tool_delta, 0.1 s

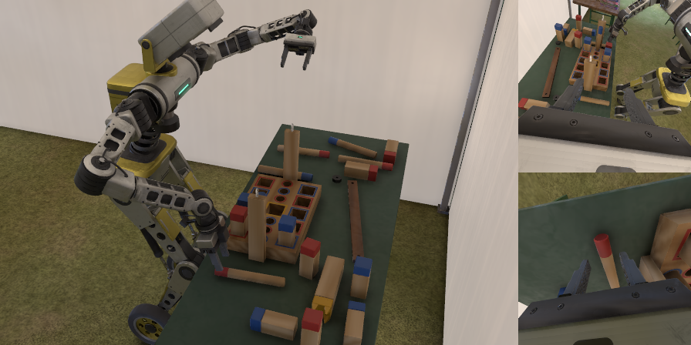R -110 1099 1132, 25 97 -6, 24 0 97, 52. L 123 771 1784, -26 50 -83, -95 0 30, 71. Base. Camera 1162, 0 57 82, 100 0 0

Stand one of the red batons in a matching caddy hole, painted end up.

R505500513500501500500 L500500500 B500500500
